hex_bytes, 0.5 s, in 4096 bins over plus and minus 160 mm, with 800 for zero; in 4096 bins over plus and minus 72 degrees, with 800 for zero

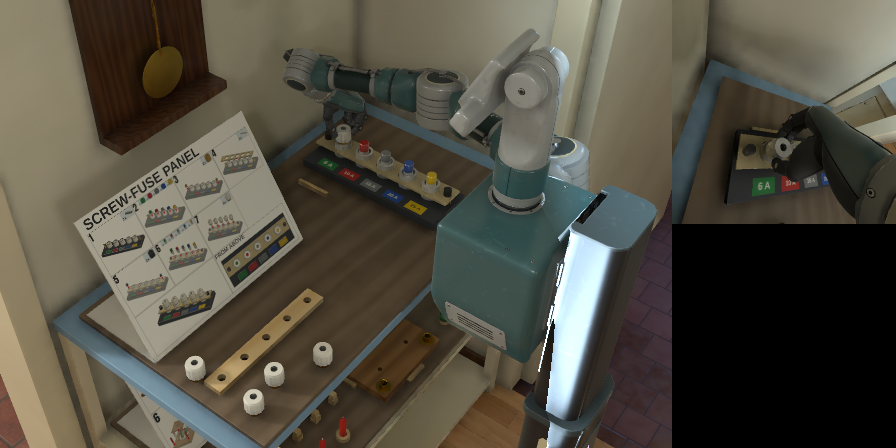R 16 1208 1649, -1 100 0, 89 1 45, 29, tips 14 24 124, 24 69 125, 6 68 126, -10 43 56, -22 42 51. Base. Camera 1309, 0 67 74, 100 0 0

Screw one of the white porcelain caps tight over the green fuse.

7FF80C7EB8068044F991A80C7C18018028628047FD87A7FC8037E88367F97FF822800800800
